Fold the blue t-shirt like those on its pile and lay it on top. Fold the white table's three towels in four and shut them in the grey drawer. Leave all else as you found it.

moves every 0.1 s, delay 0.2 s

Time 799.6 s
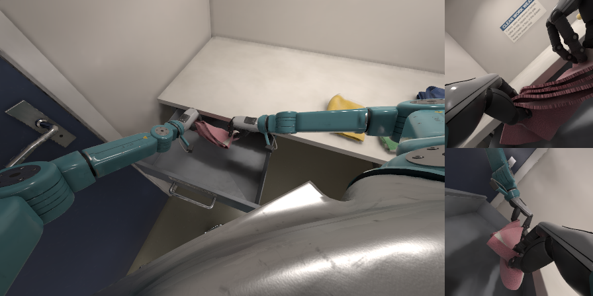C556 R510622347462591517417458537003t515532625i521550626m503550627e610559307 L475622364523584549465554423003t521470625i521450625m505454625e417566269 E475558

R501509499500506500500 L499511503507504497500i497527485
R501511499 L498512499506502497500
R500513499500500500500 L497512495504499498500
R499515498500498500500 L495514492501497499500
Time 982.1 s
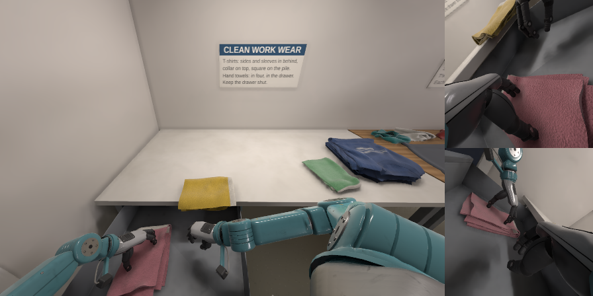C528 R478638324477597512415474546024t515527624i521566625m504566626e582588317 L426648319500600501450500414085t515503624i521403625m504403625e414574233 E455530

L490503500499504501500
hold
L497503499500501500500t500499500
L498503499
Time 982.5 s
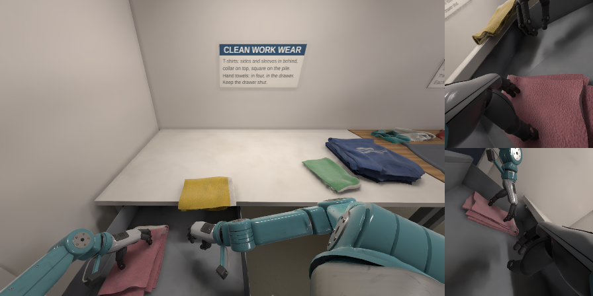C528 R478638324477597512415474546024t515527624i521566625m504566626e582588317 L421648320500600500444500417084t515503624i522404625m504403625e419574237 E455530

hold
Li500501501
L499500499
L499495499
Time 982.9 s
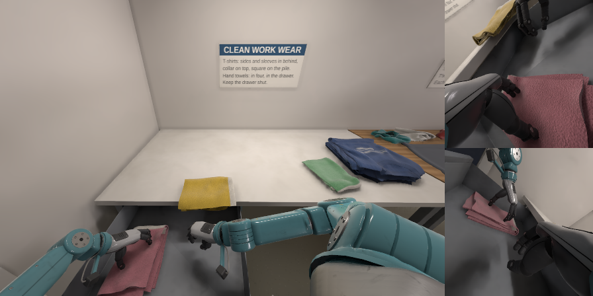C528 R478638324477597512415474546024t515527624i521566625m504566626e582588317 L421648320501600500444501417084t515503624i522404625m504403625e419574237 E455530

L499488500
L499480500i499500500m500501501
L500476500500498500500e481484492
L501475499502495499500i500499499m501500500e478483488
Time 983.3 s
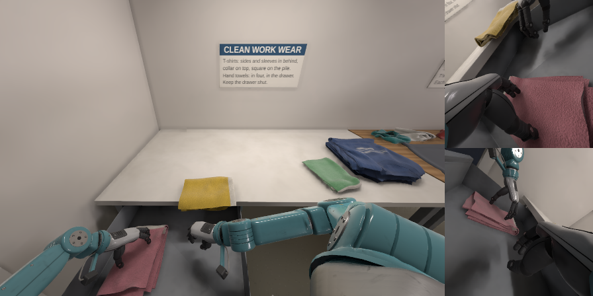C528 R478638324477597512415474546024t515527624i521566625m504566626e582588317 L421644320500600500444500417083t515502624i521405626m503404625e417573236 E455530

L503475498504493498500t500501500
L505475497505492497500
L508477496505491497500
L510477496505490497500
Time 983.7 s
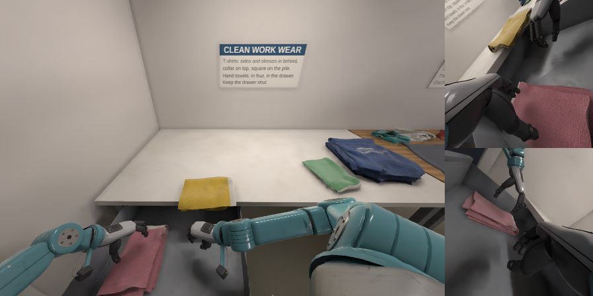C528 R478638324477597512415474546024t515527624i521566625m504566626e582588317 L422634319501600504450504413084t515503624i521404625m504404625e408567231 E455530

L511479496504491497500
L510484497503493497500t500499500
L507491498502496498500e494489497
L503496499
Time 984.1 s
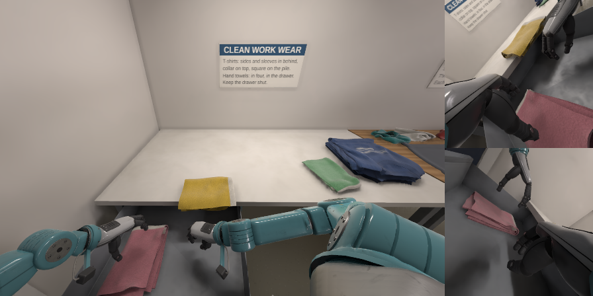C528 R478638324477597512415474546024t515527624i521566625m504566626e582588317 L426624318504599511462512408085t515503624i521404625m504404625e401560224 E455530

hold
L500500500500500500500
hold
hold
L504501501502498500500
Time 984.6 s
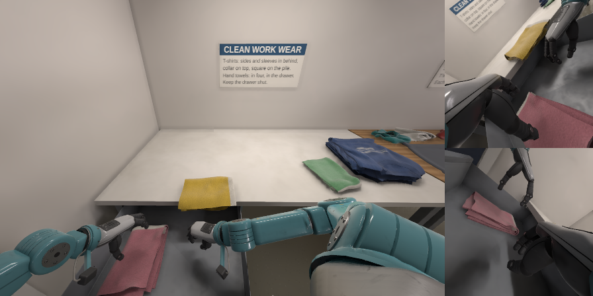C528 R478637324477597512415474546024t515527624i521566625m504566626e582588317 L427622318505599513465514407084t515502624i521404625m504404625e399557223 E455530

L509501502505497499500
L515501504508495498500
L520501505510494497500
L523501505511494497500
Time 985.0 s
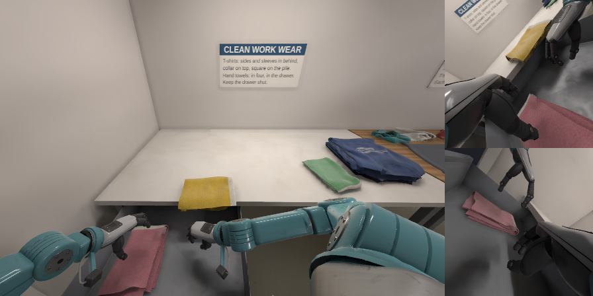C528 R478638324477597512415474546024t515527624i521566625m504566626e582588317 L430623319505598518468518407084t515502624i521404625m504404625e399557223 E455530

L522500506511493497500
L521500506511493497500
L521500506512493497500
L521501506512493498500
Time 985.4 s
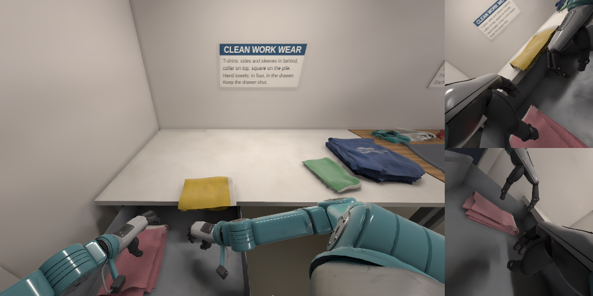C528 R478638324477597512415474546024t515527624i521566625m504566626e582588317 L439623322507594533478534408084t515502624i521404625m504404625e401568220 E455530

L520501506511493498500
L517501505509494498500
L512501504507496499500
L506501502504498500500
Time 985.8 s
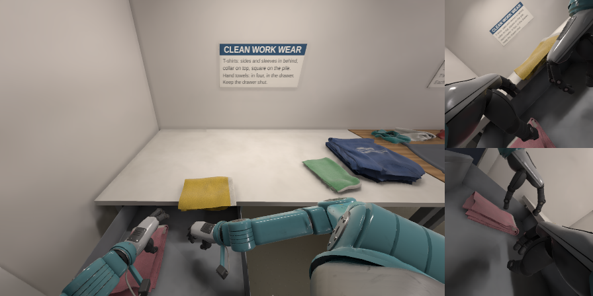C528 R478638324477597512415474546024t515527624i521566625m504566626e582588317 L448623325506587548489548413084t515502624i521404625m504404625e410586215 E455530

L502500501
hold
hold
hold
R500497500 L500497500
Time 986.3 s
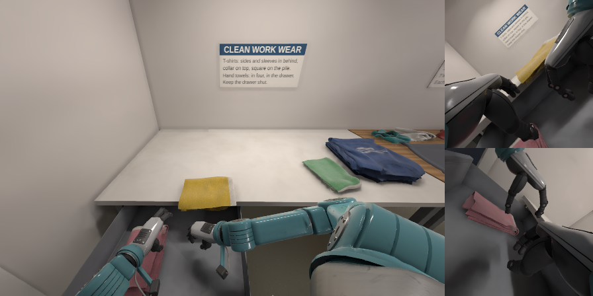C528 R478638324477597512415474546024t515527624i521566625m504566626e582588317 L450623326505585552491553415084t515502624i521404625m504404625e415593214 E455530

R500490500e502499490 L500490500e510499495
R500482500e503496482 L500481500e517495492
R501475499e503492480 L501475499501500500500e518489493
R501474500501500500500e502490483 L501475499e515485495
R500477501e501489485 L500478500e513484496
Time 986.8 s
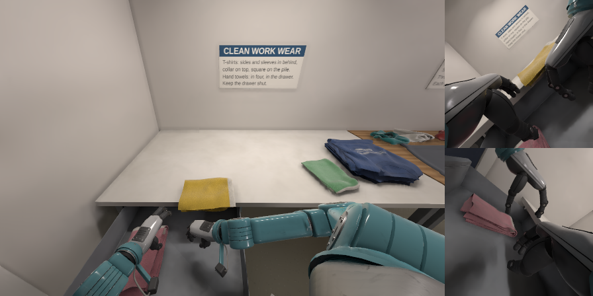C528 R477637325477597512415474546024t515527624i521566625m504566626e582591315 L449621327505585552491553416084t515502624i521404625m504404625e417595214 E455530

R500479500e499490486 L500479500e513484497
R500482500e499491485 L500482500e513485497
R500489500e498492483 L499490500e514486497
R500496500499501500500e498499486 L500497500499500500500e511494498
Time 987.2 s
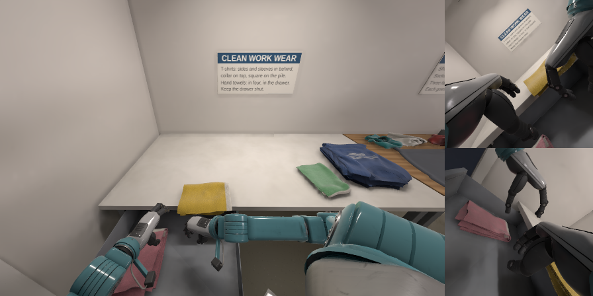C528 R474636328477596513415473546024t515527624i521566625m504566626e580595311 L446621330505585553491553416084t515502624i521404625m504404625e420598215 E455530

R500500500
hold
hold
L500499500
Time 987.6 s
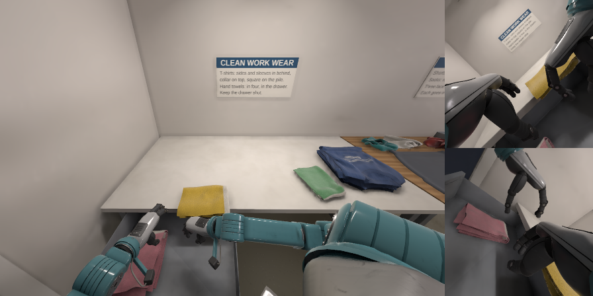C528 R473639329477597512416474547024t515527624i521566625m504566626e578599307 L445624331505585552491552415084t515502624i521404625m504404625e423600215 E455530

hold
R499500499 L499500500
R497500499500499500500 L498500499500499500500 B500500498
R496500498 L496499497 B500499496
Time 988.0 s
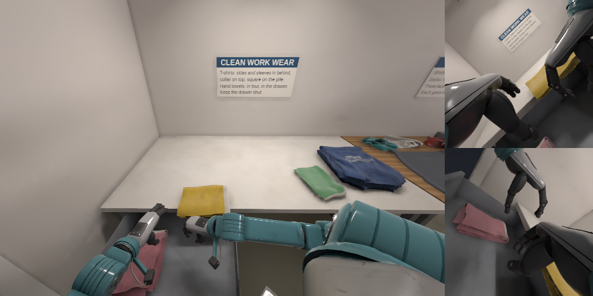C528 R473638329477597512416474547024t515527624i521566625m504566626e578599307 L445623331505585552491552415084t515502624i521404625m504404625e423600215 E455530

R495500498500499500500 L495500496500499500500 B500499495
R493500497500498500500 L493500496500498500500 B499499493
R491500496 L491500495 B499498492
R491499496500498500500 L490500494500498500500 B500498490
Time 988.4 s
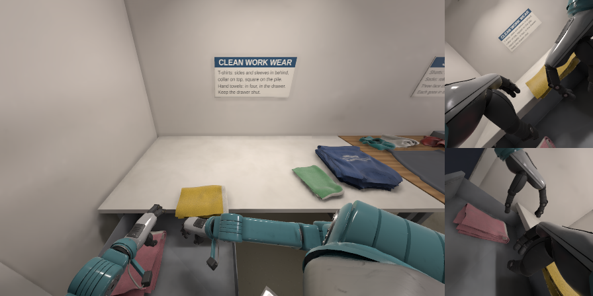C528 R472638328477597512415474546024t515527624i521566625m504566626e576600307 L443623330504585552492553415084t515502624i521404625m504404625e422600214 E455530

R489500496500498500500 L489500493500498500500 B500498489
R487500495500497500500 L487500492500497500500 B499497488
R486499493500497500500 L486500490500497500500 B499497486
R486500492500497500500 L486500490500497500500 B499497485
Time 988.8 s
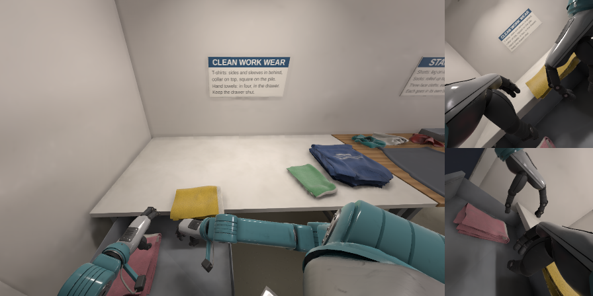C528 R468638326477597511414474543024t515527624i521566625m504566626e573602307 L439623327503585552495553415084t515502624i521404625m504404625e421601211 E455530

R483500492500496500500 L484500489500496500500 B499497484
R482500492500496500500 L483500487500496500500 B499496483
R482500491500496500500 L482500486500496500500 B499496481
R482500490500496500500 L481500486500496500500 B499496480
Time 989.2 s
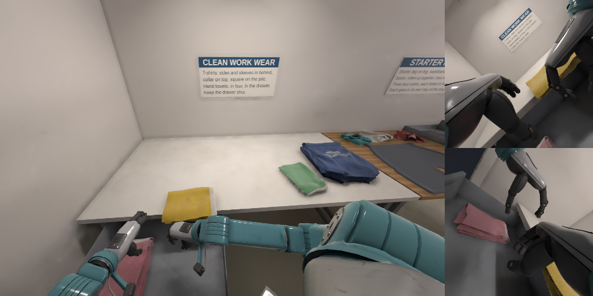C528 R460638323476597510411474538024t515527624i521566625m504566626e566604308 L432623322500585553500553415084t515502624i521404625m504404625e420602205 E455530

R481500489500496500500 L481500485500496500500 B499496480
R480499488500496500500 L480500484500496500500 B499496479
R479500488500495500500 L480501483500495500500 B499495478
R479500487500495500500 L480500482500495500500 B499495478
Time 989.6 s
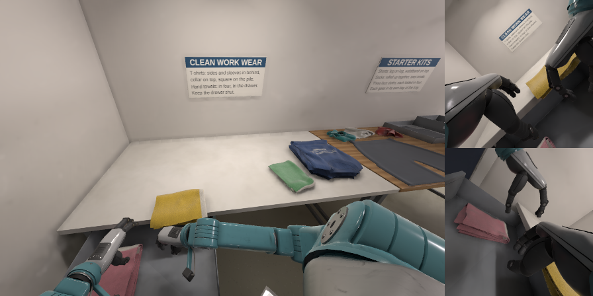C528 R452638318476597509409474533024t515527624i521566625m504566626e559606308 L424623316497585553505553415084t515502624i521404625m504404625e417602198 E455530

R479500486500495501500 L480500481500495500500 B499495477
R478500485500495501500 L479500480500495500500 B498495477
R479500485500495500500 L480500480500495500500 B498495476
R479499484500495500500 L480500480500495500500 B499495476
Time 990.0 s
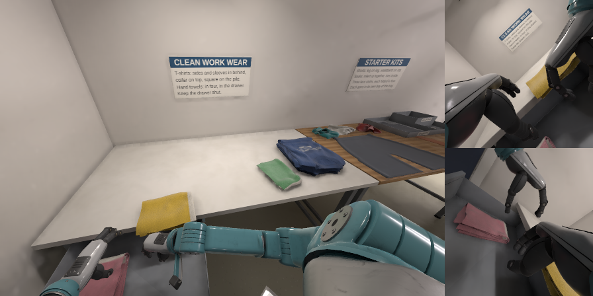C528 R443638312475597507407474526024t515527624i521566625m504566626e550608307 L415623308493585552511553416084t515502624i521404625m504404625e416602190 E455530

R479499484500495500500 L480500479500495500500 B499495476
R479500484500495500500 L480500479500495500500 B499495477
R480500483500495500500 L481500478500495500500 B498495476
R481500483500495500500 L482500479500495500500 B498495476
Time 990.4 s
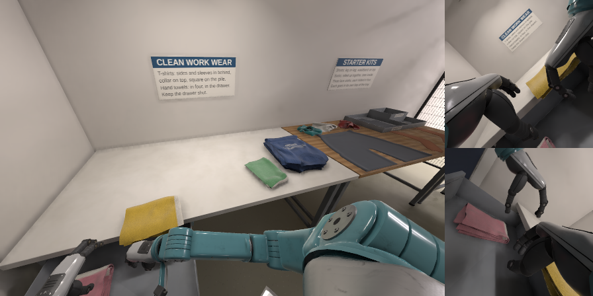C528 R434638305475597505405474519024t515527624i521566625m504566626e541609306 L407623299489585552517553417084t515502624i521404625m504404625e415602181 E455530

R481500483500495500500 L483501478500495500500e498495480 B499496477
R481500483500495500500 L483500478500495500500e498494480 B499496478
R482500483500495500500 L483500479500495500500e499495481 B499495478
R484500483500495500500 L486500479500495500500 B499495478
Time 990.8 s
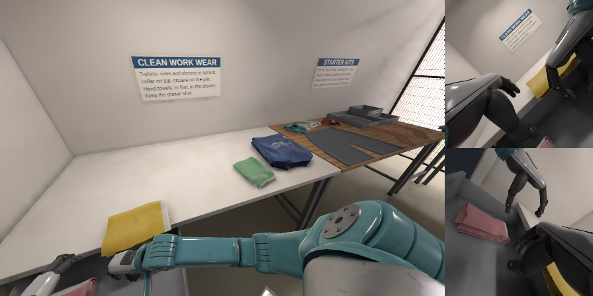C528 R426638298475597503404474512024t515527624i521566625m504566626e533609304 L399623289486585551523553418084t515502624i521404625m504404625e414601173 E455530

R484499484500496501500 L487500480500496500500 B499496479
R484500484500496500500 L486500480500496500500 B499496480
R486500484500496500500 L486500480500496500500 B499496481
R487499485499496500500 L489500482499496500500 B499496482
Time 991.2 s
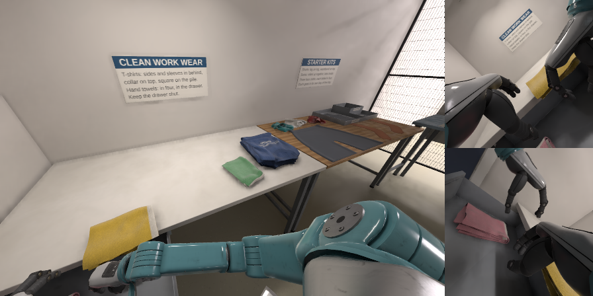C528 R419638291474597502404474506024t515527624i521566625m504566626e525608301 L393623280482585550528553420084t515502624i521404625m504404625e415599165 E455530

R488500486499496500500 L490500483499496500500 B499496483
R489500487500497500500 L490500484500496500500 B499497484
R490500488500497501500 L491501485500497500500 B499497485
R491500488500497500500 L492500486500497500500 B499497487
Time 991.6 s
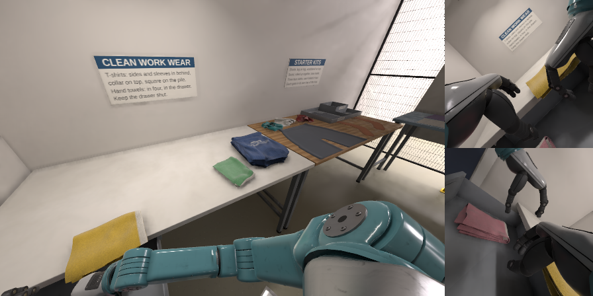C528 R414638284474597499403474500024t515527624i521566625m504566626e520608299 L388623272480585548533552422084t515502624i521404625m504404625e415597158 E455530

R492500489500497500500 L493500487 B499498488
R493500491e492497500 L494500488500498500500 B499498490
R493500492500498500500e493497500 L495500490500498500500 B500498491
R495500494e494498499 L496500492500498500500 B500498492
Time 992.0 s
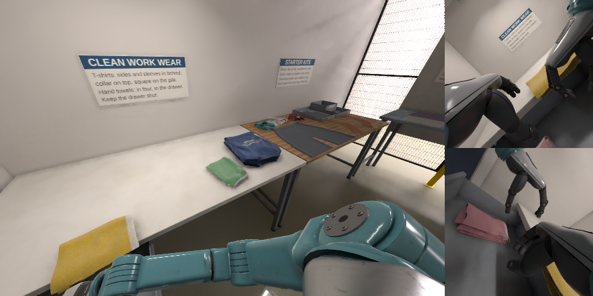C528 R410638279474597498403474496024t515527624i521566625m504566626e516607297 L384623267478585548536553423084t515502624i521404625m504404625e416595153 E455530

R496500495500499500500 L496500494 B500499494
R497499496 L498501495500499500500 B499499496
R498499497500499500500 L498500497 B500499497
hold
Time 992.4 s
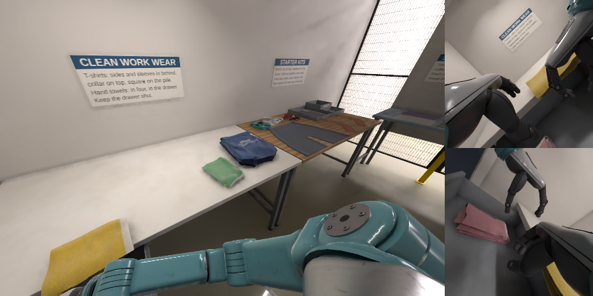C528 R408638277474597498404474495024t515527624i521566625m504566626e513606297 L383623263477585547538553424084t515502624i521404625m504404625e417594151 E455530

hold
hold
R500500499
hold
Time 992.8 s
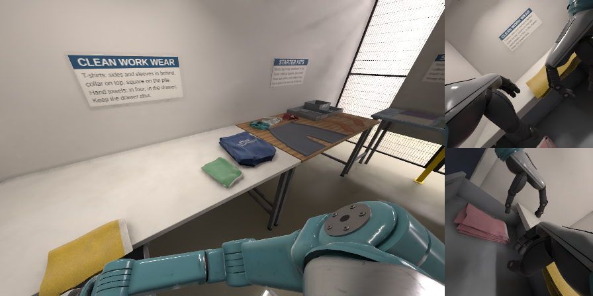C528 R408638276474597498404474494024t515527624i521566625m504566626e513605297 L382623263476585547538553424084t515502624i521404625m504404625e417594150 E455530

L500500500
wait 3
E511504
E536514
E570528
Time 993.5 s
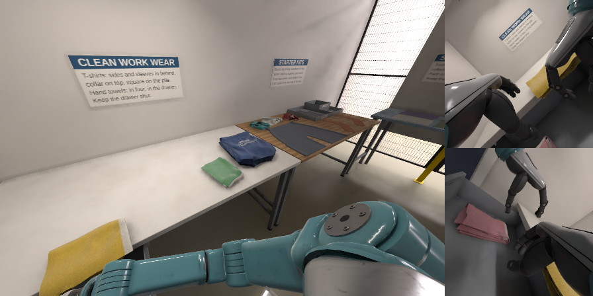C528 R408638276474597498404474494024t515527624i521566625m504566626e513606297 L382623263476585547538553424084t515502624i521404625m504404625e417594150 E455530

E601540
E622549
E628551
E618547
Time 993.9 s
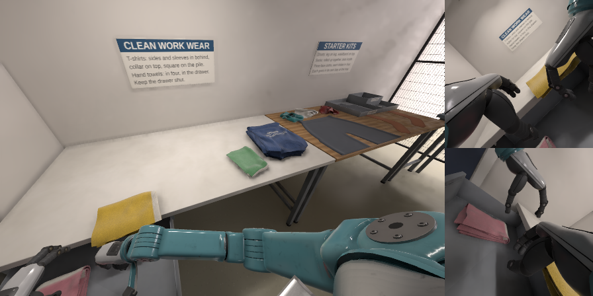C534 R422636299475597504405474518024t515527624i521566625m504566626e530603293 L395621292489585551518553417084t515502624i521404625m504404625e401591175 E469536

E593537
E558523
hold
hold
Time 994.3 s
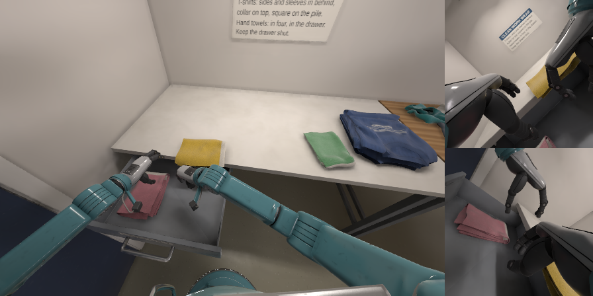C546 R468632332480597516427474563024t515527624i521566625m504566626e558599273 L440617340516585550474553419084t515502624i521404625m504404625e387587236 E499548

hold
hold
hold
hold
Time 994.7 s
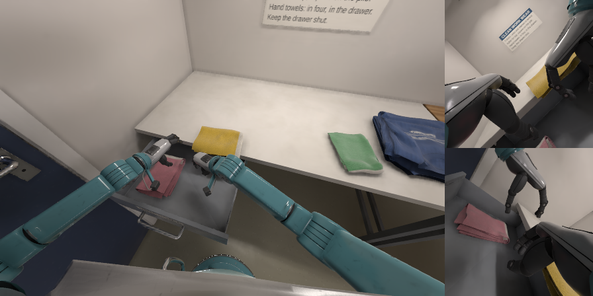C548 R478631336482597518433474570024t515527624i521566625m504566626e561599268 L451616347521585548466553422084t515502624i521404625m504404625e388587248 E505550

hold
Re507494509
Re515487518
Re517482523
Re516480523
Re514478523
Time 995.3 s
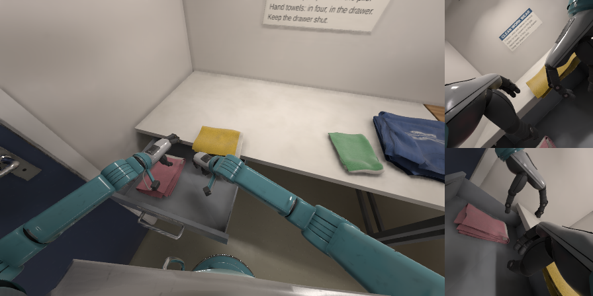C548 R478631336482597519433474570024t515527624i521566625m504566626e564596272 L451616347521585548466553422084t515502624i521404625m504404625e388587248 E505550

Ri500501500m500501500e511477522
R503499499501501501500t500494500i500506500m500506500e510485513 L501500500t500503500i500497500m500497500
R507497497503503502500t500488500i500512500m500512500e511498500 L502501499502500499500
R512495495505505504500t500484500i500516500m500516500 L504502498503500499500t500503500
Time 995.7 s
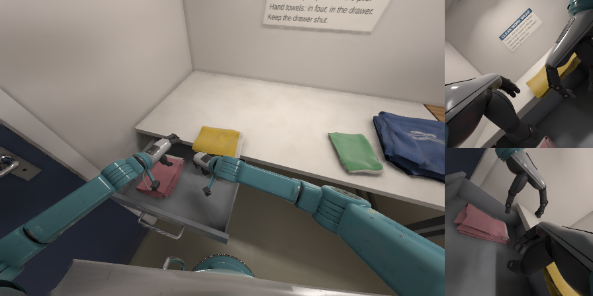C548 R478631336482597519434474570025t515527624i521566625m504566626e570587281 L451616347521585548466553422084t515502624i521404625m504404625e388587248 E505550

R517494494507508506500t500482500i500518500m500518500 L506504498504500498500
R519493493509509506500t500481500i500518500m500518500 L508504499505500498500
R519493493510510506500t500482500i500517500m500517500 L508504498505500498500
R518495494510510506500 L508504498505501498500
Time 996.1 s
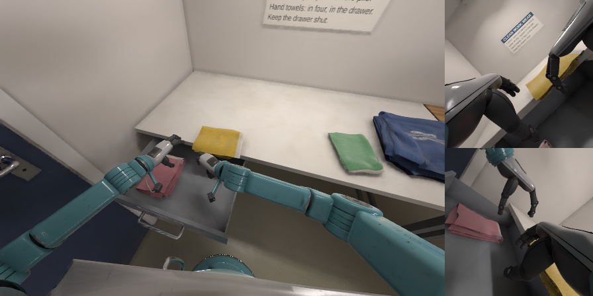C548 R483629334478593529442464573061t515509625i521585625m504585626e576590278 L454617346523582552467557425090t515506624i521401625m504401625e390590246 E505550

R517496495510510507500 L508505499505501498500
R515497496510510506500 L508505499505500497500
R515499497510510504500 L509505499506500497500
R513499498510510503500 L509506499506500498500
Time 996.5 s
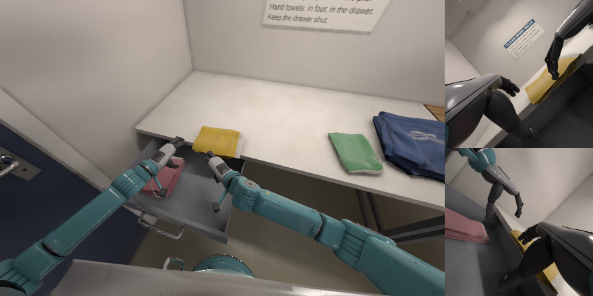C548 R491626333474586545457448574090t515494625i521599625m504599626e581598265 L457619346526577558468564429090t515506624i521401625m504401625e395594242 E505550

R513499498510511503500e495512475 L510506499506500498500
R512499499510511504500 L510507499506500497500
R512500501511511504500 L511507500506500497500
R511500502511511503500 L512507501505500497500
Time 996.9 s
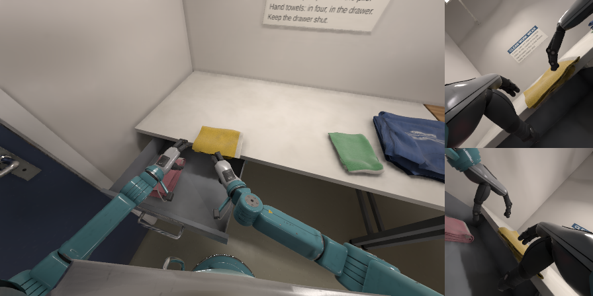C548 R497625332478577560472436571090t515494625i521599625m504599626e580604253 L461621346529571564471571435090t515506624i521401625m504401625e403600238 E505550

R511500502510510503500 L512507500505499498500
R509501502509509502500 L510506500505499498500
R506501502507507502500 L508505500504500498500
R503500502504505501500 L505504500
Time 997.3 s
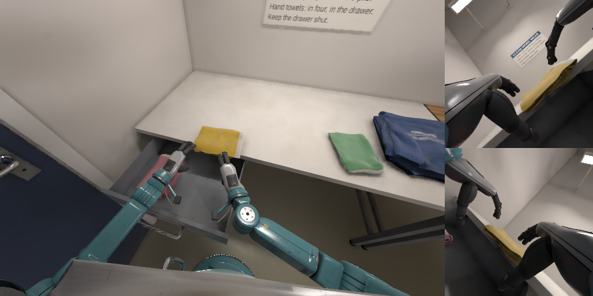C548 R502625334484566573486425564090t515494625i521599625m504599626e576607244 L466624346531564570474577441090t515506624i521401625m504401625e412605235 E505550

R502500501502502500500
hold
hold
hold
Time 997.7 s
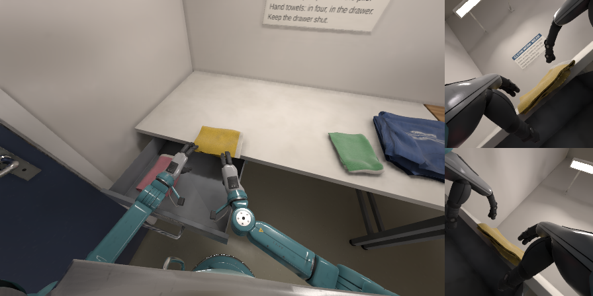C548 R503625334488562578490421561090t515494625i521599625m504599626e574608242 L468625346532562572475579443090t515506624i521401625m504401625e417606233 E505550

hold
L500500500501500500500
L499499501
hold
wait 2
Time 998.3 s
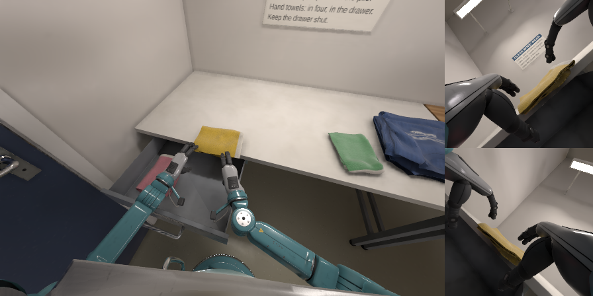C548 R503625334488562578490421561090t515494625i521599625m504599626e574608242 L468625346532561572475579444090t515506624i521401625m504401625e417606233 E505550

R500501504500501500500 L501501503500501500500
R501502509500503500500 L503502506500502500500
R501502514500504500500 L504503511500503500500
R502503517500505500500 L505503514500504500500
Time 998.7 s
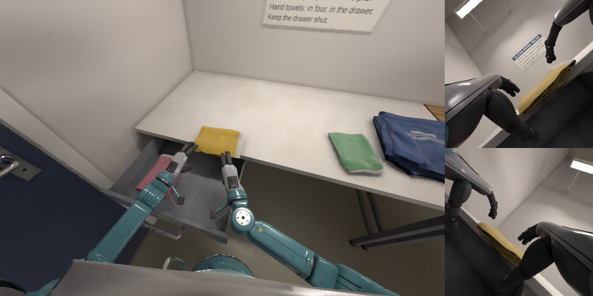C548 R504625335488562578491421561090t515494625i521599625m504599626e573608243 L468625347533561572475579444090t515506624i521401625m504401625e416606234 E505550

R503503518500506500500 L506503516499504500500
R503502519500506500500 L507503516499504500500
R503501519500505500500 L507502516500503500500
R503501518500504500500 L507500516500503500500
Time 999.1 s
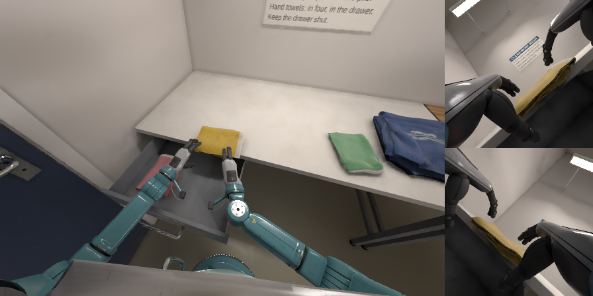C548 R505626343495561579496421561090t515494625i521599625m504599626e568608246 L471626353536562570472579445090t515506624i521401625m504401625e415605242 E505550

R503500519500503500500 L508500516
R504500519500502500500 L507500517500502500500
R504500519500502500500 L508500518
R504500518500502500500 L508500517500502500500
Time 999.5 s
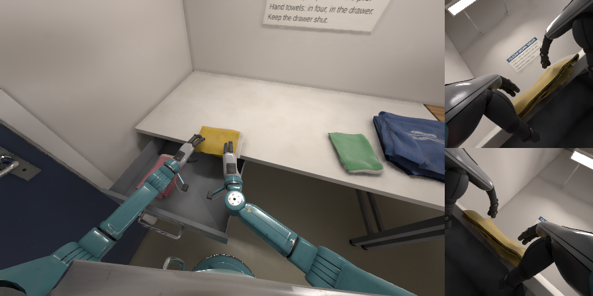C548 R506627351499561579499421561090t515494625i521599625m504599626e564607251 L474627360539562568470579446090t515506624i521401625m504401625e415604251 E505550

R503499515500502500500 L506500514
R503500510 L504500510
R502500505 L503499505
hold
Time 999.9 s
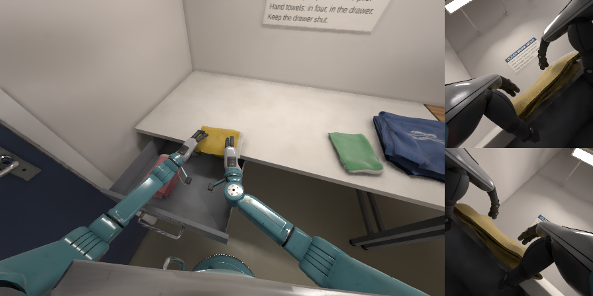C548 R508626358501561579501421561090t515494625i521599625m504599626e561605256 L476627367540562568469579447090t515506624i521401625m504401625e417603259 E505550

L500500500
R499500500
hold
Rt500504500i500495500m500496500 Lt500494500i500507500m500505500
R500500499 L499500499
R500500498i500495500m500496500 L499500498i500507500m500505500
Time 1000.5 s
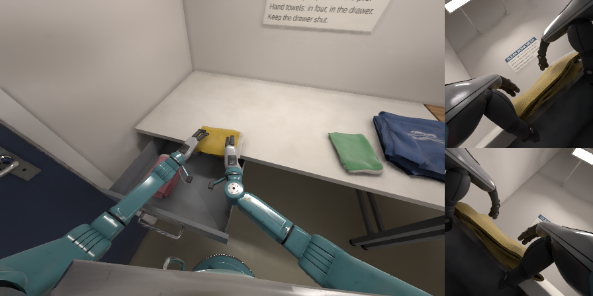C548 R508627359501561579501421561090t515494625i521599625m504599626e561605257 L477626368540562568469579447090t515506624i521401625m504401625e418603260 E505550

R500500498t500503500i500495500m500496500 L499500498t500495500i500507500m500505500
R500499498t500503500i500495500m500496500 L499500498t500495500i500507500m500505500
R500499498t500503500i500495500m500496500 L498499499t500495500i500507500m500505500
R500500498t500503500i500495500m500495500 L498499499t500495500i500507500m500505500
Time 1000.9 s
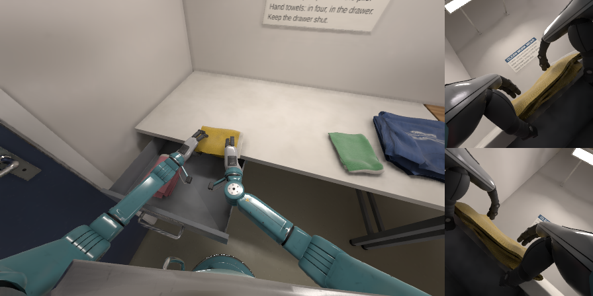C548 R508626358501561579501421561081t515498625i521593625m504595626e561605256 L477626367540562568469579447077t515499624i521409625m504407625e417603260 E505550

R500500498t500503500i500495500m500495500 L499500498t500495500i500506500m500505500
R500499498t500503500i500495500m500495500 L500500498t500495500i500506500m500505500
R500499498t500503500i500495500m500495500 L499499498t500495500i500505500m500505500
R500500498t500503500i500495500m500495500 Lt500495500i500505500m500505500
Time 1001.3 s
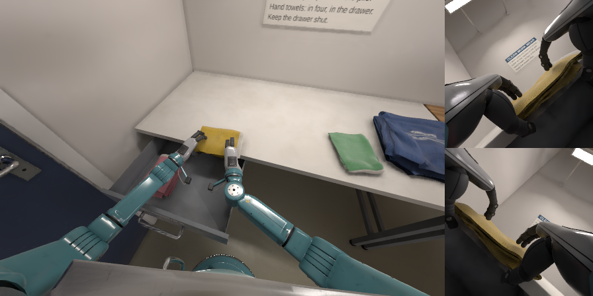C548 R508626357501561579501421561071t515502625i521587625m504589626e561605256 L476626366540562568469579447063t515493624i521418625m504413625e417603259 E505550

R500500498t500503500i500495500m500495500 L499500499t500495500i500505500m500505500
R500499498t500503500i500495500m500495500 L499500498t500496500i500504500m500505500
R500499498t500503500i500495500m500495500e502499501 Lt500496500i500504500m500505500
R500500498t500503500i500495500m500494500e502499501 L499500498t500496500i500504500m500505500
